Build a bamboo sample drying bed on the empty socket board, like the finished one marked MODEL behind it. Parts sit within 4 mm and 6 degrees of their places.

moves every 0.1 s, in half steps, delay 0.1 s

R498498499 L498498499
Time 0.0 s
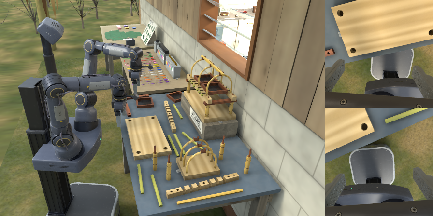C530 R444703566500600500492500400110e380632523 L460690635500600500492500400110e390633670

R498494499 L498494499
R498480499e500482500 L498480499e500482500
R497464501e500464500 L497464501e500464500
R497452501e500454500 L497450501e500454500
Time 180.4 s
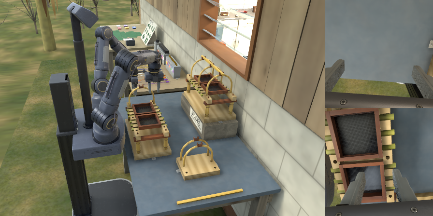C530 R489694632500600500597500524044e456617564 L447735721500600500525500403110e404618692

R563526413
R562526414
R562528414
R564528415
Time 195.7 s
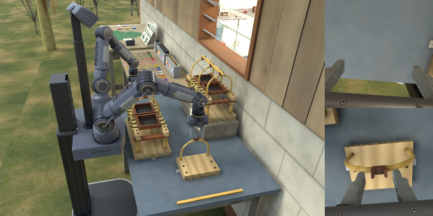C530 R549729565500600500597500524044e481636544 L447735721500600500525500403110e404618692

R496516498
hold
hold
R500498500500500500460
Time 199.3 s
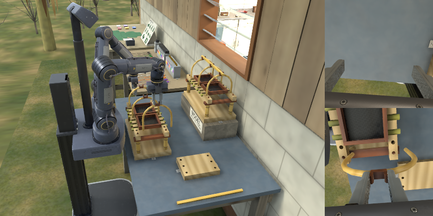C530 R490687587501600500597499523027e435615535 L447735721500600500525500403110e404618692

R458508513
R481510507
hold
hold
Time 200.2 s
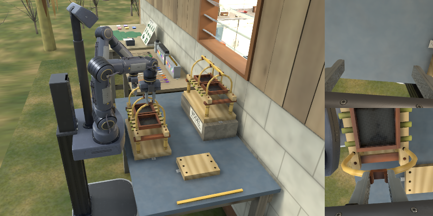C530 R483688590500600501597500523027e431615533 L447735721500600500525500403110e404618692

R497510496
R499510497
R498510499
R498510499
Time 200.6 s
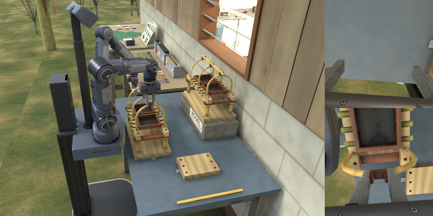C530 R483690590500600501597500523027e431615533 L447735721500600500525500403110e404618692

R498510499
R498510499
R499510497
R499510497
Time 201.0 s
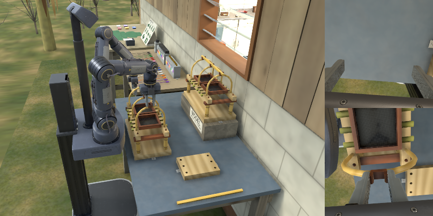C530 R483693590500600501597500523027e432615534 L447735721500600500525500403110e404618692

R498510499
R496510498
R496510498
R498510499
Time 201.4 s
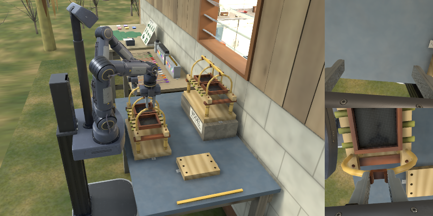C530 R483695590500600501597500523027e432615534 L447735721500600500525500403110e404618692

R498508499
R499504497
hold
hold
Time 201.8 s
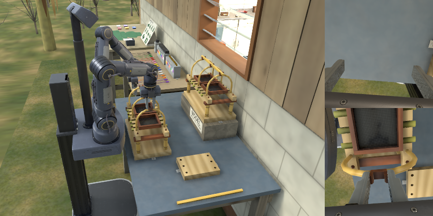C530 R483697590500600501597500523027e433615534 L447735721500600500525500403110e404618692

hold
R496502498498500499513
hold
R498500499
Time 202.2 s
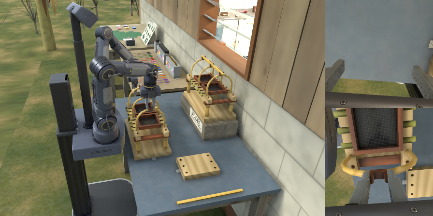C530 R483697590500600500597500523027e433615534 L447735721500600500525500403110e404618692

hold
hold
R496496498
R496476498
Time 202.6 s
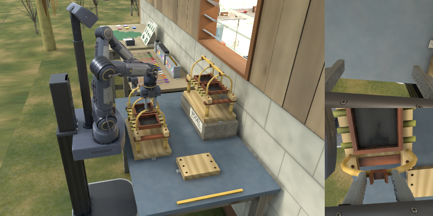C530 R483697590500600500597500523040e433615534 L447735721500600500525500403110e404618692

R503458493502502501488
R522454473504512502500
R544468450504524500500
R558494434506532501500
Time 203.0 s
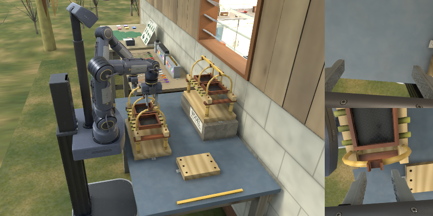C530 R486689586500600502598500517040e431615533 L447735721500600500525500403110e404618692

R562522430506534501500
R563540428507534499500
R561546432508534497500
R561550432508534497500
